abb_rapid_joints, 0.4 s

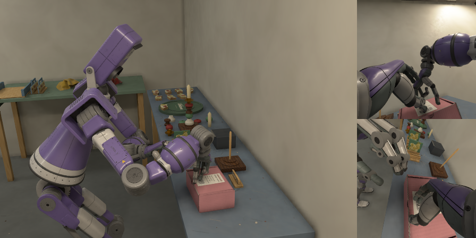R joints 64 49 -21 101 77 -99 -30, 464 -269 899, -21 -17 -96, 44 86 -26, 40, tips 15 19 124, 23 74 125, 7 74 125, -10 41 66. L joints 63 1 -91 114 -56 -79 91, 384 -222 971, 70 -52 -48, -58 -1 -82, 48, tips 15 -15 125, 24 -78 126, 7 -78 126, -10 -40 66. Torso joints 403. Base. Camera 205 -1533 1624, 14 93 -34, 99 -16 -3
T_ROB_R: MoveAbsJ [63.7,48.6,-21.2,100.6,76.8,-99.1,-30.4], vmax, fine, tool0;
T_ROB_R: g_MoveTo 40.0;
T_ROB_R: Set_thumb [15.0,18.8,124.0];
T_ROB_R: Set_index [23.4,74.1,125.5];
T_ROB_R: Set_middle [6.6,73.6,124.5];
T_ROB_R: Set_ring [-9.8,40.6,65.8];
T_ROB_L: MoveAbsJ [62.8,0.8,-91.1,113.9,-56.2,-78.7,90.8], vmax, fine, tool0;
T_ROB_L: g_MoveTo 48.0;
T_ROB_L: Set_thumb [15.0,-15.1,124.6];
T_ROB_L: Set_index [23.8,-78.1,125.6];
T_ROB_L: Set_middle [6.8,-78.2,125.6];
T_ROB_L: Set_ring [-9.8,-40.1,65.9];
Set_torso [403.5];
Set_base [0.0,0.0,0.0];

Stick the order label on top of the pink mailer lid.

T_ROB_R: MoveAbsJ [63.4,47.9,-18.8,99.1,81.2,-97.0,-40.6], vmax, fine, tool0;
T_ROB_R: g_MoveTo 40.7;
T_ROB_R: Set_thumb [15.1,18.8,123.9];
T_ROB_R: Set_index [23.3,74.2,125.5];
T_ROB_R: Set_middle [5.8,75.0,125.3];
T_ROB_R: Set_ring [-9.8,40.7,65.8];
T_ROB_L: MoveAbsJ [62.8,0.8,-91.1,113.8,-56.2,-78.6,90.9], vmax, fine, tool0;
T_ROB_L: g_MoveTo 48.7;
T_ROB_L: Set_thumb [14.9,-15.2,124.7];
T_ROB_L: Set_index [23.9,-78.2,125.6];
T_ROB_L: Set_middle [7.0,-77.7,125.4];
T_ROB_L: Set_ring [-9.8,-40.3,65.5];
Set_base [0.2,-0.2,0.0];
